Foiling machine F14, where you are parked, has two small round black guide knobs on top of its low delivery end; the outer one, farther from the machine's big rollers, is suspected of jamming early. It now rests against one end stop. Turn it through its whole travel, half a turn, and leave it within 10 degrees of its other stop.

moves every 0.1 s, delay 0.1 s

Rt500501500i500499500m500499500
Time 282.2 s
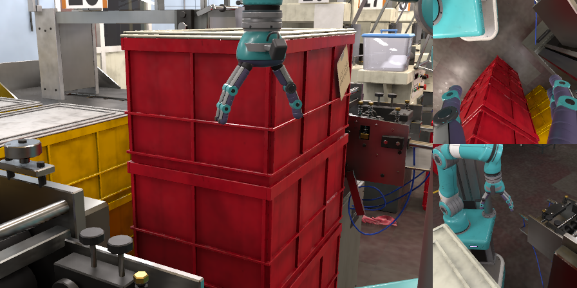C514 R517536435500600500403500475106t500437622i510562623m490562623e578496417

R495500499500505500500t500509500i500491500m500491500
R488500497500513500500t500512500i500488500m500488500
R479501494500523500500t500511499i500489499m500489499
R472503490500531500500t500508499i500490499m500490499
R468504488500535501500t500506500i500489500m500489500
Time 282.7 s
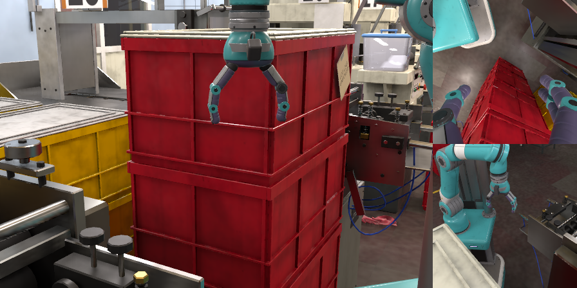C514 R510536433500600500400500505083t500450622i510548623m490548623e571499418

R467506486500537501500t500506500i500488500m500488500
R469507485500537501500t500506500i500488500m500488500
R470508483500537501500t500507500i500495500m500495500
R471510482500537501500t500508500i500495500m500495500
R472512480500537502500t500509500
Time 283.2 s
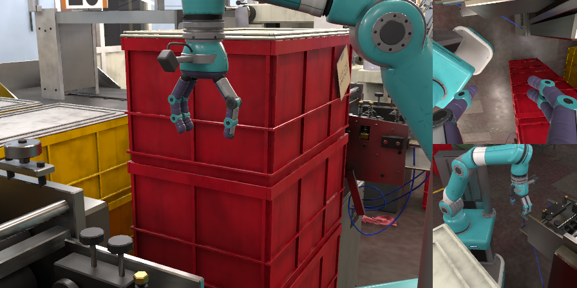C514 R493540425500600501425499567061t500460622i510535623m490535623e554507417

R473513479500537502500t500501500i500496500m500496500
R474514478499537501500t500513499i500486498m500486498
R475516476499537501500t500503500i500499500m500499500
R477518475499537502500t500513498i500494499m500494499
R479520474499537502500t500497500i500506501m500506501
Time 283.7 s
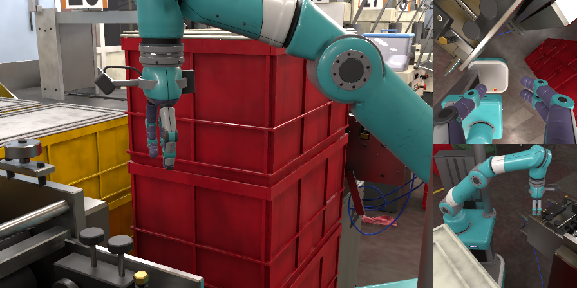C514 R480549412498600501484499599043t500470622i510528623m490528623e541518412

R481522473499537501500
R482523474499535500500
R485523475498532500500e484525488
R488523479499526500500e492517490
R491521485499519500500e493513492
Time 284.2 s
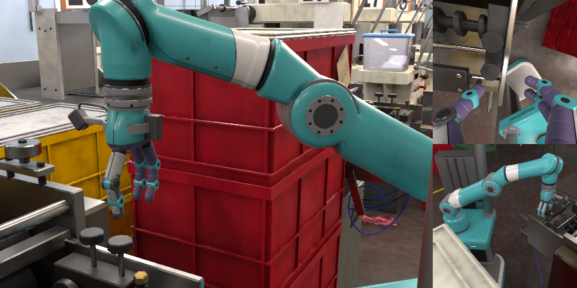C514 R471561399498600500542501591051t500467622i510532623m490532623e532531405

R494515491500511500500
R497506497
hold
hold
R500501500t500501500i500499500m500499500
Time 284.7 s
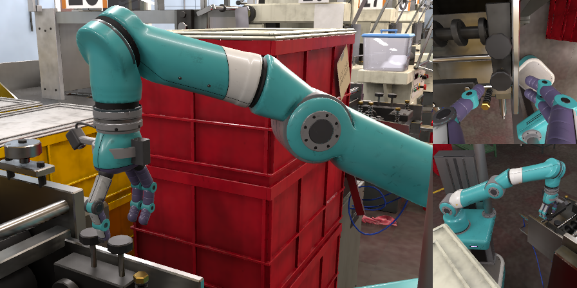C514 R470565397498600500551501586051t500466622i510532623m490532623e531534404

R499504498499500499500t500503500i500498500m500498500
R499508495t500510499i500492499m500492499
R499509496500500499500t500503500i500499500m500499500
R499508498t500511498i500491498m500491498
R500506500t500502500i500497500m500497500
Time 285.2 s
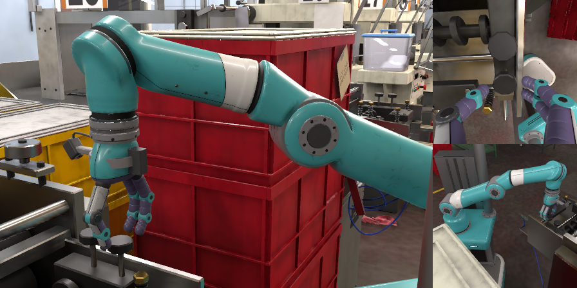C514 R469568396500600500551500586039t500474622i510527623m490527623e530534403

R500505500t500508499i500493499m500493499
Rt500498501i500500501m500500501
hold
Rt500496501
Rt500504500i500495500m500495500
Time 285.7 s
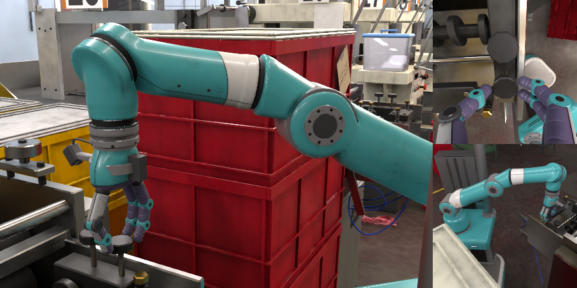C514 R469569395500600500551500586035t500475622i510524623m490524623e532532403

Ri500495500m500495500
Rt500505500i500495500m500495500
Rt500500501i500499500m500498500
Rt500513496i500490497m500490497
Rt500525489i500480493m500481493
Rt500531483i500475489m500476489
Rt500527486i500477491m500479491
Rm500479492
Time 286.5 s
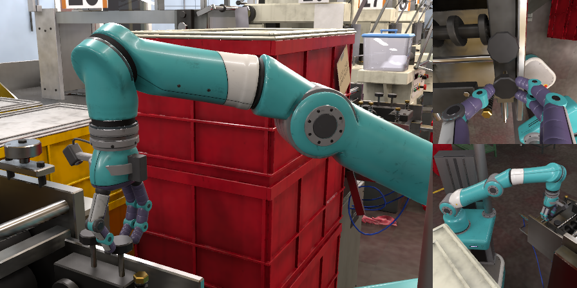C514 R469570395500600500551500586024t500481622i510519623m490518623e532532403

Rt500526488i500478492
Rt500525488m500480493
Ri500479492
Rt500524489m500481493
R501499501
Ri500480492
Rm500482493
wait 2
R501499501500483500500t500523490i500481493
R501499501500468500500
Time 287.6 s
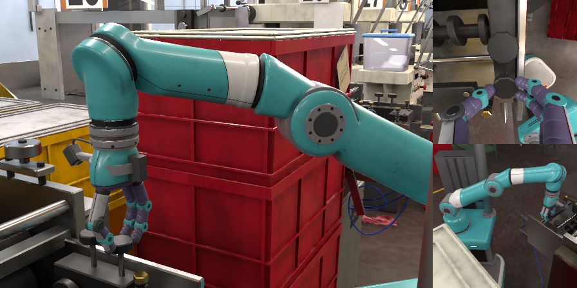C514 R469570395500600500549500587024t500480622i510519623m490518623e532531403

R501499501500475500500
R500499501500490500500
Rm500483494
hold
R501499501500497500500
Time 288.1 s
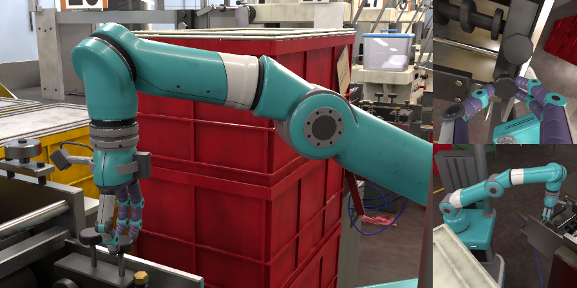C514 R469570396500600500522500598024t500480622i510519623m490518623e531532403

R501499501500485500500
R501499501500470500500
R500499501500457500500
R500499501500449500500
R501499501500446500500
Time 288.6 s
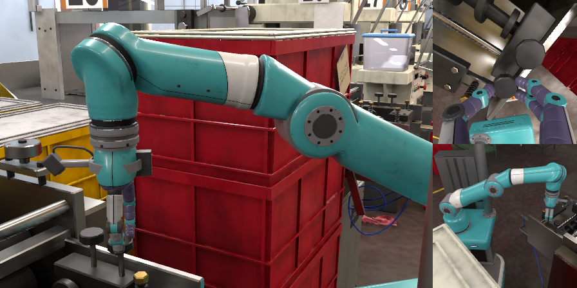C514 R469570396500600500465500594024t500480622i510519623m490518623e531533403

R500499500500446500500
R500499500500446500500
R500499500500445500500
R500499500500445500500
R500499500500446500500
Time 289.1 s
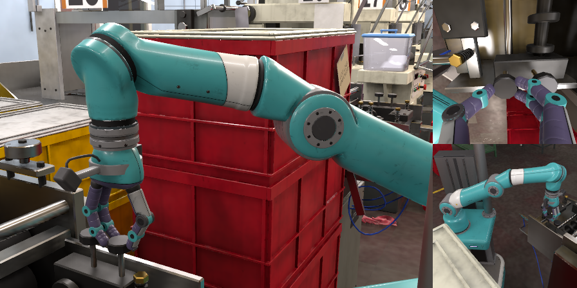C514 R469569396500600500405500532024t500480622i510519623m490518623e531533403

R501499500500446500500t500522491i500482494
R501499500500446500500
R501499500499446500500
R501499500500448500500
R501499500500456500500
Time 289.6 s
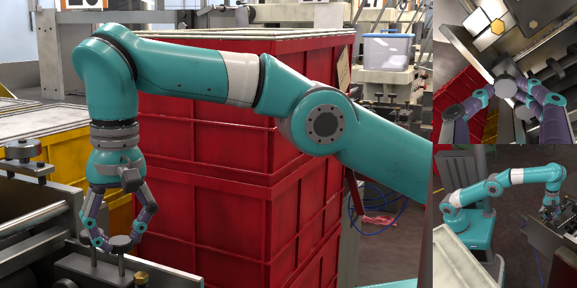C514 R469569396500600500420499439024t500480622i510519623m490518623e532531404

R501499499500468500500
R501499500500483500500t500521491i500483494m500484494
Rt500520491
hold
hold
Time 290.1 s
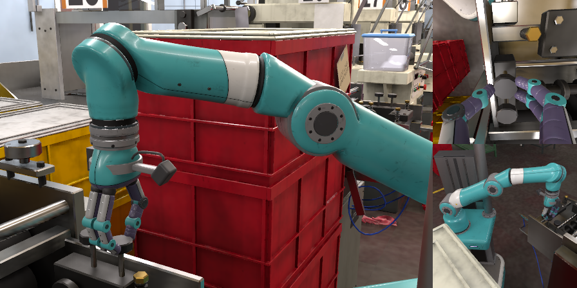C514 R469569396500600500449500414024t500480622i510519623m490518623e532531404

Rt500511497i500491498m500492498
R501499499t500500501i500499500m500499500
Rt500498500i500501500m500501500
Rt500498500i500503500m500503500
Rt500497499i500504499m500504499
Ri500503500
Ri500502500
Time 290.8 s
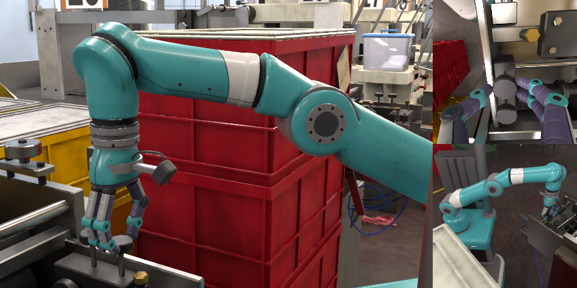C514 R469569396500600500449500414032t500476622i510523623m490522623e532531403

Rm500502500
R500496501t500496501i500504500m500505501
R501490501e491517499
R506481500t500492500i500508500m500508500e496509499
R514472501
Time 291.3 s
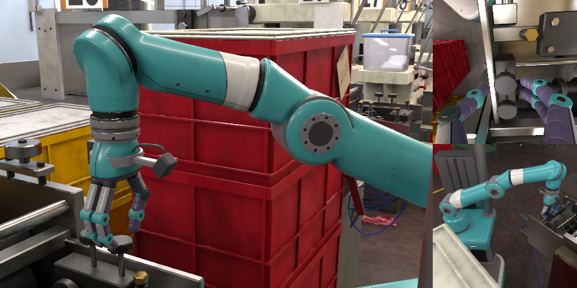C514 R470565396499600500449500414042t500471623i510528623m490528623e530535403

R521468503t500494500i500506500m500506500
R525471504t500495500i500505500m500505500
R520480503i500504500
R510491501
hold
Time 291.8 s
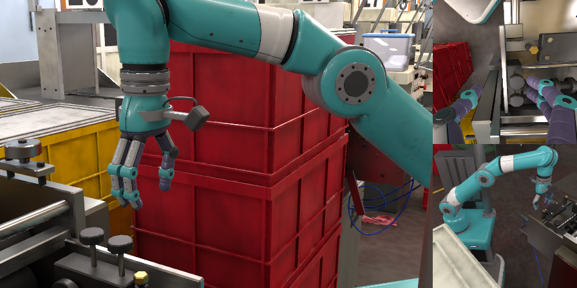C514 R479553397499600500449499414057t500464622i510535623m490535623e541519405

hold
hold
hold
hold
hold
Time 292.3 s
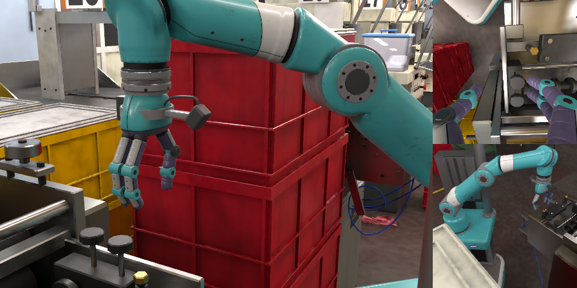C514 R479553397500600500449500414057t500464622i510535623m490535623e541519405

R500500500
hold
hold
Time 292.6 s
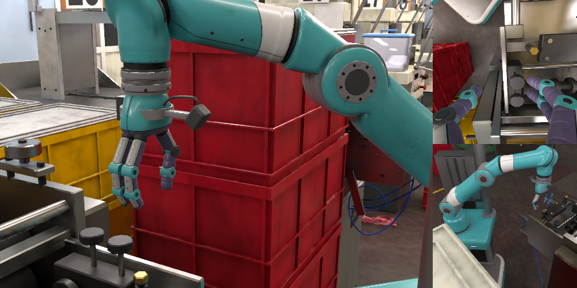C514 R479553397500600500449500414057t500464622i510535623m490535623e541519404

R500500500
done
